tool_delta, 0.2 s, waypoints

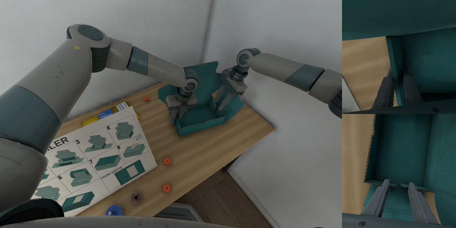R 244 602 514, -24 97 -9, -31 2 95, 42. L 18 646 439, -18 98 -6, 93 19 30, 18. Base. Head 5 53. Camera 1484, 0 80 60, 100 0 0

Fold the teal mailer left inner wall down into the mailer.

R498499509501500500502 L499500503506500500516 B500500500
